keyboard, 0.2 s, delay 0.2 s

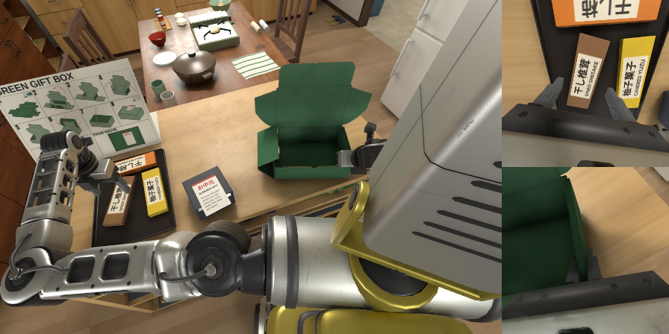R 280 627 463, 1 82 57, 100 0 -1, 9. L -453 591 351, 0 100 0, 100 0 7, 79. Base. Camera 662, -4 81 58, 100 5 0

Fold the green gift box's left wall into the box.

R> x9 L> d24 r29 w7 i1 l1
